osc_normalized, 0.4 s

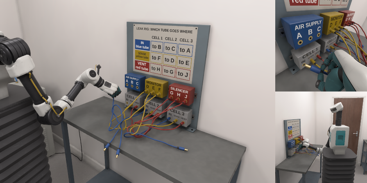R 497 -375 146, 51 7 -86, 21 -98 4, 0, tips 17 36 106, 19 55 108, 7 45 62, -10 43 56, -22 42 51. Base. Camera -557 -994 636, 86 37 -36, 40 -91 1

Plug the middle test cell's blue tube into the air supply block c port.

[0.003, -0.342, 0.148, 0.037, -0.129, -0.402, 1.00, 0.000, -0.026, 0.012, -0.003, 0.021, 0.012, 0.000, 0.000, 0.000, 0.000, 0.000, 0.000, 0.000, 0.000, 0.000, 0.000, 0.000, 0.000]
